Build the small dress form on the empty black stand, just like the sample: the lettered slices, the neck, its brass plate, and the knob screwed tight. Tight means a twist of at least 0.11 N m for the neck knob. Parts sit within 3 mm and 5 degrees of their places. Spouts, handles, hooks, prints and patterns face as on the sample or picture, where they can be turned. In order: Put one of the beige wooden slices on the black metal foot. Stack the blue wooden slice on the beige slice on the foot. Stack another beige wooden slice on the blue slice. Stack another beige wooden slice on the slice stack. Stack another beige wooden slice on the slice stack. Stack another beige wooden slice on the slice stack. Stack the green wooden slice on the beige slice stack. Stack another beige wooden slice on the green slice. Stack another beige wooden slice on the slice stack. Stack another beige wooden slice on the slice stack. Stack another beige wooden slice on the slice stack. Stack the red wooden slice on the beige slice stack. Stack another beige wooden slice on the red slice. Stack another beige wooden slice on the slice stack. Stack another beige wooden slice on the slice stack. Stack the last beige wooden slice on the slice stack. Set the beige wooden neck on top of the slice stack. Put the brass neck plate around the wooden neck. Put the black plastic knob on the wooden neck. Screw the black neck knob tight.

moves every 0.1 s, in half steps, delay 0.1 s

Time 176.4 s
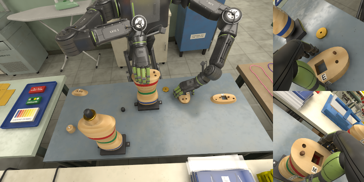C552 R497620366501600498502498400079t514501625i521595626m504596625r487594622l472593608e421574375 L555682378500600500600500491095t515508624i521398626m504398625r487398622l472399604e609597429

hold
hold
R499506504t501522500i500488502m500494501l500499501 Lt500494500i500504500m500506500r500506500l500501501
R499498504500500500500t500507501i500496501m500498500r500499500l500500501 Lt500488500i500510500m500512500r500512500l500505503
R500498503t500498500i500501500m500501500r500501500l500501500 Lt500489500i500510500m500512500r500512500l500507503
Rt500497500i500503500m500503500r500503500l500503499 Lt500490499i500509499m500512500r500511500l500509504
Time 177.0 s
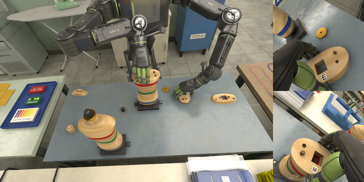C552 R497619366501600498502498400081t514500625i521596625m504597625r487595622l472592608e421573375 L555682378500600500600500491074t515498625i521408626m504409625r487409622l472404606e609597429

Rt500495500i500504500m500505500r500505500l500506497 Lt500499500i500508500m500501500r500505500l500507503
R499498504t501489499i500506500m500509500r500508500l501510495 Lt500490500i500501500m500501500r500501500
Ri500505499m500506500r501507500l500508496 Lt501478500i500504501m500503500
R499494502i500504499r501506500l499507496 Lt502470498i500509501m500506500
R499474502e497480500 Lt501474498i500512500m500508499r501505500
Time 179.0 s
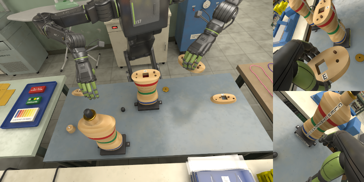C552 R435630356501600500529500404096t515488623i521605624m504605625r488606622l472601604e370574429 L553613377500600499576500565069t516494625i521410626m504410626r488413622l472413609e622554448

R513602551500466500500 L450430487500448500500t499474497
R520580573500470500500 L428448484500446500500
R520550570500480500500 L413470481500446500500e422420443
R516524555500488500500 L406490478500448500500
R510506531 L401500475499450502500
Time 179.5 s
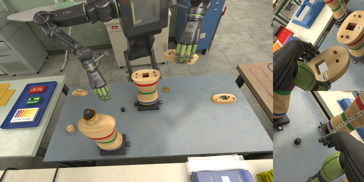C552 R439649371500600500550500414096t515488623i521605624m504605625r488606622l472601604e368574434 L534602372501600500538499593069t515494625i521410626m504410626r488413622l472413609e604534436

L399502473499452502500
L396504474499456502500e374470432
L400504476499462502500e374480444
L419504483499472502500e399492459
L445502491499484502500e432500475
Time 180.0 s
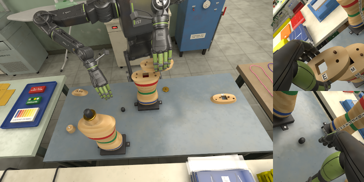C552 R439649372500600500551500414096t515488623i521605624m504605625r488606622l472601604e368574434 L507603364500600500501500600069t515494625i521410626m504410626r488413622l472413609e573527419

L475500497499492502500
R505498503
L503496502
hold
hold
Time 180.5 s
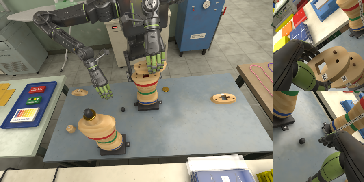C552 R439649372500600500551500414096t515488623i521605624m504605625r488606622l472601604e368574434 L504603364500600500498500600069t515494625i521410626m504410626r488413622l472413609e569527418

hold
hold
hold
hold
L497506505
L487514508
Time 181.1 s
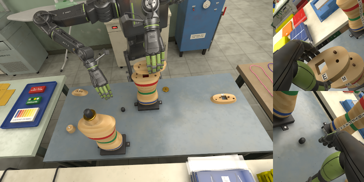C552 R439649372500600500551500414096t515488623i521605624m504605625r488606622l472601604e368574434 L503604364500600500498500600069t515494625i521410626m504410626r488413622l472413609e569528418

L479524510498502499500t498474497m501510499r500505500
L477530508497502500500
L485530507
L494524505
L499518504
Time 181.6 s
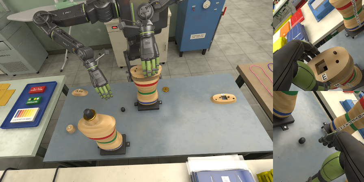C552 R439649372500600501551500414096t515488623i521605624m504605625r488606622l472601604e368574434 L498612365500600499499501600069t514494624i521410626m505410626r487413622l472413609e564531414

L502514504
L500512503
L500512503t501474497e500516490
L502514504e504522488
L502522504e503526485
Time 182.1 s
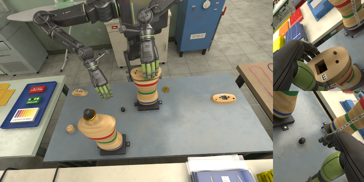C552 R439649372500600500551500414096t515488623i521605624m504605625r488606622l472601604e368574434 L498614365499600498499502600069t514495624i521410626m505410625r487413622l472413609e564534413

L502526504e499524487
L502532504t503472497i499513500m500508499r500503500
L502532504
hold
hold
L502514504500500500500
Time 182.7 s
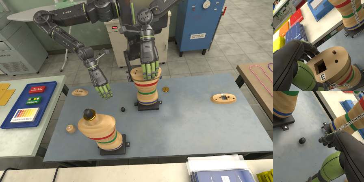C552 R439649373500600500551500414096t515488623i521605624m504605625r488606622l472601604e368574434 L498615365499600498499502600070t513495624i521410625m504410625r487412622l472413609e565536412

L502498504
L503486502
L505474503
L515458506496498499500
L524450507493496500500t500473497e517470521
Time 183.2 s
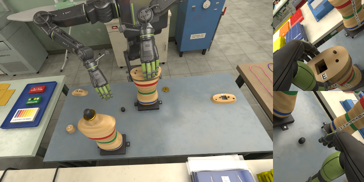C552 R439649372500600501551500414096t515488623i521605624m504605625r488606622l472601604e368574434 L499612365500600498499502600070t515494624i521410626m504410625r487412622l472413609e567533414

L528460505e520474521
L528476502497498500500
L517488500
hold
hold
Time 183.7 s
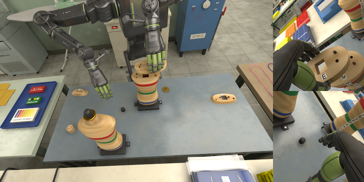C552 R439649372500600500551500414096t515488623i521605624m504605625r488606622l472601604e368574434 L504604365499600494496506600070t515494624i521410626m504410625r487412622l472413609e571529417

hold
L492504504500502500500t499473497i500513500
L485512504
L476522503502502501500
L472530502502504501500
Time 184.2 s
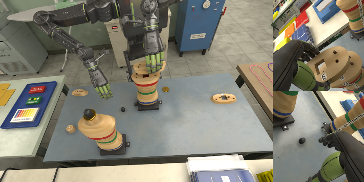C552 R439649372500600500551500414096t515488623i521605624m504605625r488606622l472601604e368574434 L502606365499600495497505600070t514494624i521410626m504410625r487412622l472413609e568531415

L479528502
L491522503
L499518502
L502514504
L502512504
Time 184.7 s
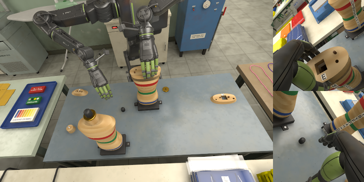C552 R439649372500600500551500414096t515488623i521605624m504605625r488606622l472601604e368574434 L497614365499600495499505600070t514494624i521410626m504410625r487412622l472413609e565535412

L502514504
L502514504
L502516504
L502520504
L502520504e492506494
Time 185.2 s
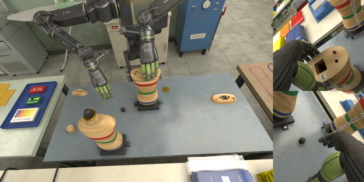C552 R439649372500600500551500414096t515488623i521605624m504605625r488606622l472601604e368574434 L498617365499600495499505600070t513494624i521409625m504410625r487412622l472413609e565537411

L502518504e491504496
hold
Lt503473498
hold
L502516504t502479499i500510500m500507500r501503500
L502508504t500493500i500503500m500502500r500501500
L504498505500500500500t500501500i500499500m500499500r500499500l500499500
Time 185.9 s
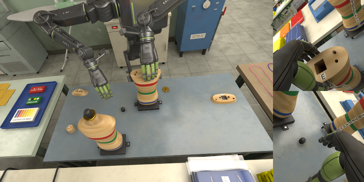C552 R439649372500600500551500414096t515488623i521605624m504605625r488606622l472601604e368574434 L497617365499600495499505600071t513495624i521409625m504409625r487411622l472413609e564536411

L502496504t500503500i500497500m500497500r500497500
L502498504t500505500i500495500m500495500r500495500l501498500
Lt501514500i500491500m500488500r500489500l500489496
Lt501512500i500494501m500492500l500488495
Lt501506500i500497500m500496500r500493500
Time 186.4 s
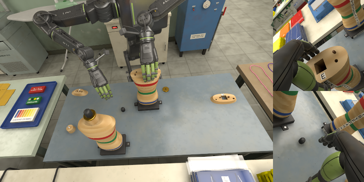C552 R439649372500600500551500414096t515488623i521605624m504605625r488606622l472601604e368574434 L498617366499600495499505600092t514506624i521400625m504399625r487402622l472405607e565536411

L502494501
L502474501t501498500m500501500
L508452503t501499500
L532436503e532468527
L563432500e557466540
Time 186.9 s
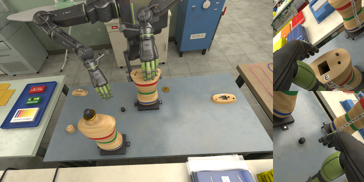C552 R439649372500600500551500414096t515488623i521605624m504605625r488606622l472601604e368574434 L499610365499600495499505600094t515508624i521399625m504399625r487398622l472400604e569532415

L594450498497500500500e582482543
L616478495e597500543
L625500492497502500500e597512546
L625516492
L618530495497500498500
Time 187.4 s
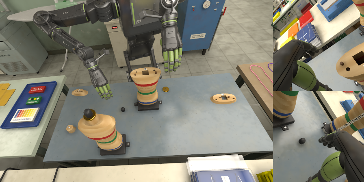C552 R439649372500600500551500414096t515488623i521605624m504605625r488606622l472601604e368574434 L527603363498600493500507600094t515508624i521399625m504399625r487398622l472400604e594532428

L614544497496500499500e578542542
L608558495496500499500e570548539
L601570495496500499500e562556533
L597576494496502499500e564574535
L596578496496500499500e558582536
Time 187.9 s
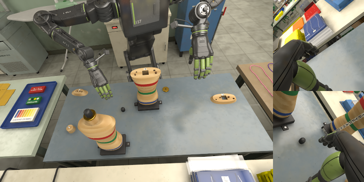C552 R439649372500600500551500414096t515488623i521605624m504605625r488606622l472601604e368574434 L556618362499599489500511599094t515508624i521399625m504399625r487398622l472400604e614547438

L596578496496500499500e550576540
L596578496496500499500e544574543
L596578496496500499500
L596580496496500499500
L594578495496500499500
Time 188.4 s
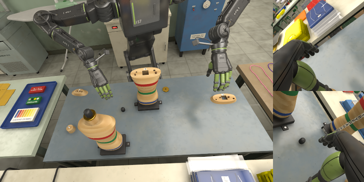C552 R439649372500600500551500414096t515488623i521605624m504605625r488606622l472601604e368574434 L582641360499599486501514599094t515508624i521399625m504399625r487398622l472400604e624566448

L594578495496500499500
L591576495494500501500
L586572496
L566554497
L546536498498500499500
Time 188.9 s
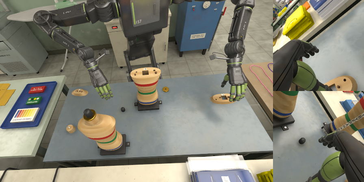C552 R439649372500600500551500414096t515488623i521605624m504605625r488606622l472601604e368574434 L605661359499599483501517599094t515508624i521399625m504399625r487398622l472400604e626575451

L522516500
L506504502498500499500
hold
hold
hold
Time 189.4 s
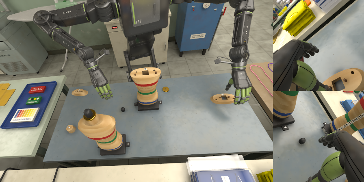C552 R439649372500600500551500414096t515488623i521605624m504605625r488606622l472601604e368574434 L611666358500598482502518598094t515508624i521399625m504399625r487398622l472400604e625578450

hold
hold
L497498500
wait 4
Lt500501500i501498500m500499500r500508500l500501500
Lt500503499i502497499m501497500r501536494l502520505
Lt500504499i502496499m502496500r502556472l505549495
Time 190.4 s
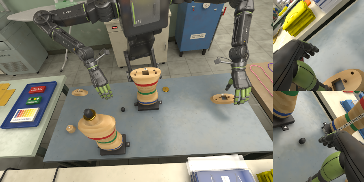C552 R439649372500600500551500414096t515488623i521605624m504605625r488606622l472601604e368574434 L611666358500598482502518598096t515509624i522396625m504398625r487412621l473406607e625578450

Li502498499m502496500r503548449l507558468
Ll503535453
Lr501505478l501511464
Ll500500486
Lr500500495l501499494
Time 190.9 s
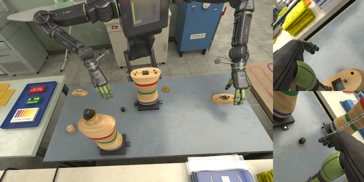C552 R439649372500600500551500414096t515488623i521605624m504605625r488606622l472601604e368574434 L611666358500598482502518598096t515512623i524394624m506394625r490460571l478462563e625578450

Lr500499496l500499497
Ll500499498
Lr500500499
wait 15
Lt500485501i500515501m500511500
Lt500484501i500516501m500512500
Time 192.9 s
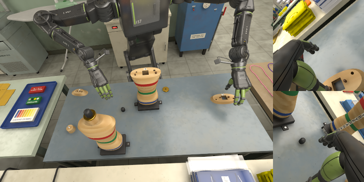C552 R439649372500600500551500414096t515488623i521605624m504605625r488606622l472601604e368574434 L611666358500598482502518598096t515508624i524399625m506397625r490460566l479461560e625578450

L500500500t500486500i500514500m500512500
Lt500488500i500513500m500512500
L499500502t500485500i500513500m500512500
L500500503t500485500i500513500m500512500
L500502503t500488500i500512500m500512500
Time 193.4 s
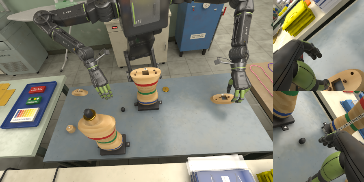C552 R439649372500600500551500414096t515488623i521605624m504605625r488606622l472601604e368574434 L611666358500598482502518598049t515484624i524423625m506417625r490460566l479461560e625579450

Lt500491500i500504500m500512500
Lt500499500i500504500m500511500
L499500502t500498500i500503500m500505500
Li500501500m500500499
L500500503t501489498i499504499m500503498r500500498l500500498
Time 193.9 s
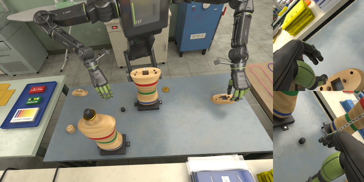C552 R439649372500600500551500414096t515488623i521605624m504605625r488606622l472601604e368574434 L611667358500598482502518598031t515476624i524431625m506430625r490460566l479461560e625580450

L502500501t500497500i500501500m500502500r500500499l501500500
Lt501491498i499505499m500506499r500499498l501500498
L499500502t500501500i500499500m500499500r500500501l500500501
L499502502t499504501i500499501m500498501l500500501
hold
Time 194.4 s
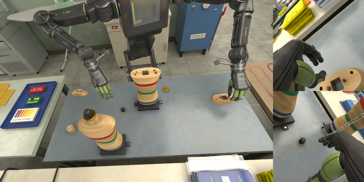C552 R439649372500600500551500414096t515488623i521605624m504605625r488606622l472601604e368574434 L611668358500598482502518598024t515471624i523432625m506432624r490460566l479461559e625580450

L499500502
hold
L500502503t500501500
L499510509
L496520512
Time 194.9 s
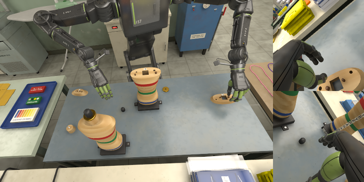C552 R439649372500600500551500414096t515488623i521605624m504605625r488606622l472601604e368574434 L611669358500598482502518598028t515474624i523432626m506431625r490460566l479461560e625582450

L496538512
L498552506
L499550504
L499538502
L499518502500498500500
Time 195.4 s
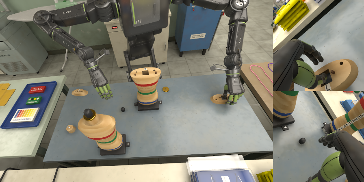C552 R439649372500600500551500414096t515488623i521605624m504605625r488606622l472601604e368574434 L610681360500598483502517598028t515475624i523432626m506431625r490460566l479461560e624592450

L499504502
hold
Lt501501500
R496498502t500510501i500495501m500494500r500494500l500494503 Lt501496500i500506500m500505500
R482504509500504500500t500516501i500488501m500488500r500488500l500490504
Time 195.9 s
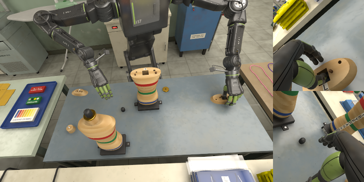C552 R439649372500600500551500414096t515491624i521603625m504604625r488605622l472599605e368574435 L610681360500599483501517599026t514474624i523433626m506432625r490460566l479461560e623592450

R462510520500508500500i500487500m500488500r500488500l500495502 Li500506499m500505500
R435516530500516500500t500505500i500490500m500494500r500490500l500498501e490488566 Lt500496500i500507500m500505500
R413522541499524502500t500502500i500496500m500495500r500495500l500499501 Lt500496500m500505500
R402524546499532502500i500498500m500496500r500497500 Li500504500m500505500
R399524547500536500500 Lt501499500m500501500
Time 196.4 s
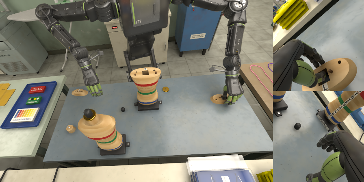C552 R420654380500600500534500406071t515504624i521589626m504590625r488590622l472592608e367569453 L610681360500599483501517598014t514469624i524441626m506441626r490460566l479461560e623592450

R400524545500538500500 Lt501490497i499507497m500504498r500500498l500500499
R402526546502538501500e512502581 Lt502481494i498511496m500508496r500500497l500500497
R402526546502538501500e515508576 Lt503475491i497513495m499510495r500500497l501500497
R400524545499536502500e517504570 L502498501r500500497
R400524545499532502500 L502478501t503475490i498515494m499510495r500500497l501499498
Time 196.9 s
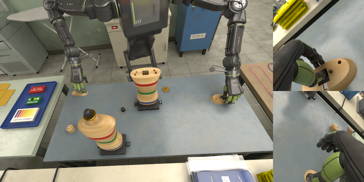C552 R393662393501600500498500400069t515504624i521588625m504589625r488590622l472591608e370569474 L610681360500598483501517598010t514467624i523442626m506442625r490460563l479461557e623592450

R410522542500528500500 L502454501r500500497l500500498e509458501
R427518535502520501500 L500420500r500500497l500500498e514430505
R450512523502512501500 L500394500m500511495r500500497l500500498e515410510
R475506512e502498501 L502382504e511406515
L502376504r500499498l500499498e509418528
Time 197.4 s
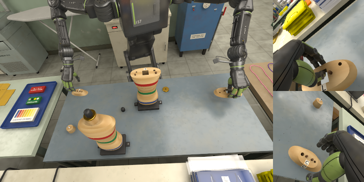C552 R376667400501600500482501402069t515504624i521588625m504589625r488590622l472591608e373568480 L610659360500598482501518598010t514467624i525444625m506442625r490460559l479460553e627574453

L500376503e510444538
L499378502e509464543
L498378503t504476491i496513495r499499499l500499499e507474539
L498378503
L494376501
